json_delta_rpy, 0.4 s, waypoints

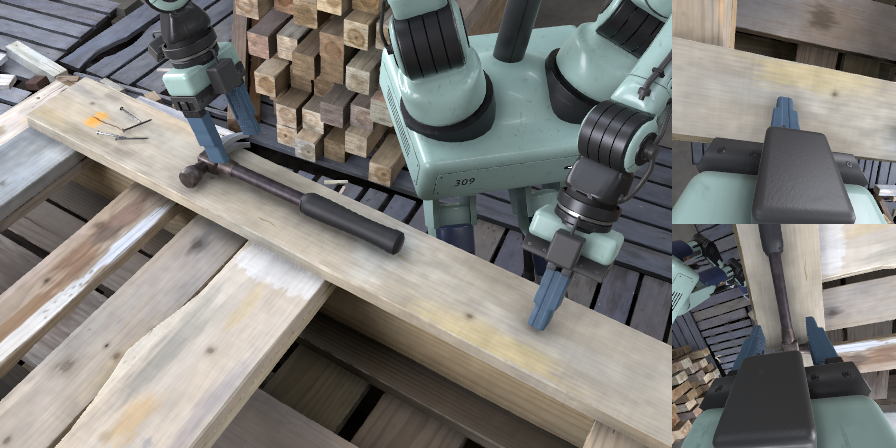R 71 -486 230, 26 27 -93, 72 -70 0, 60. L 401 -166 177, 34 -35 -87, -71 -70 0, 0. Camera 885 -517 887, -68 15 -71, 20 98 0

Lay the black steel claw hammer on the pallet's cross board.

{"right": {"position": {"x": 9.4, "y": 5.9, "z": -23.0}, "rotation": {"roll": 0.0, "pitch": 0.1, "yaw": 0.0}}, "left": {"position": {"x": -0.8, "y": 0.0, "z": -13.0}, "rotation": {"roll": 0.6, "pitch": 0.9, "yaw": 0.0}}}
